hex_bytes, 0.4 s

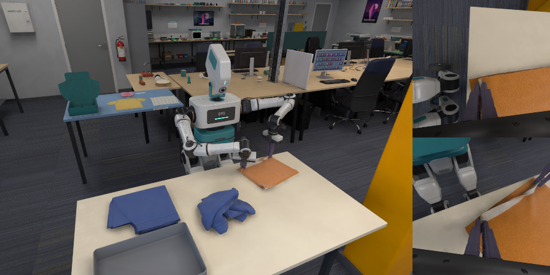R 236 843 1250, 9 85 52, 99 0 -17, 6. L 433 847 1389, 0 100 0, 57 0 -82, 4. Base. Camera 1635, 0 46 89, 100 -1 0

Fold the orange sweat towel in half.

8077E27F280E8007EAB867F77E07F07FF7FF816B74800800800
